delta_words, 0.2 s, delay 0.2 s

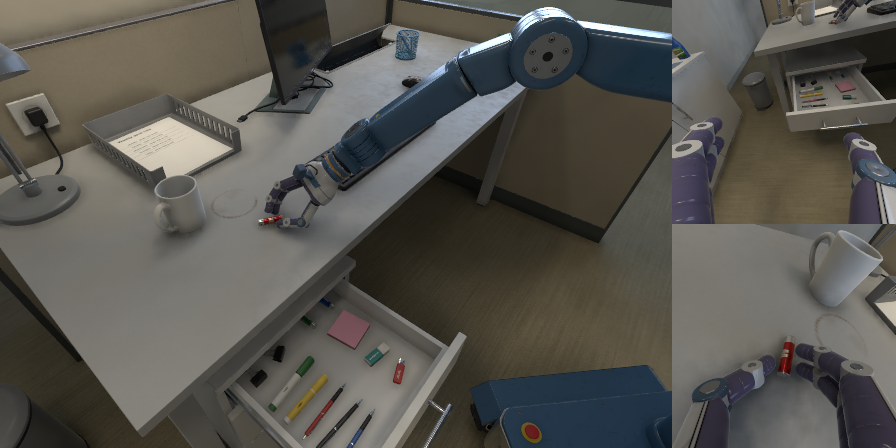R -123 524 598, -75 63 -18, -48 -35 81, 21, tips 0 -17 144, 12 20 147, -12 20 147. L 220 494 -10, -74 48 47, 63 24 74, 126, tips 0 75 145, 12 -74 147, -12 -74 147. Camera 1294, 0 68 74, 100 0 0

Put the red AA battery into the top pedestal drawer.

R left 1 down 9 away 2 tipaway 0 open 1t500499503i500495500m500495500 L left 2 down 1 away 1 tipaway 0
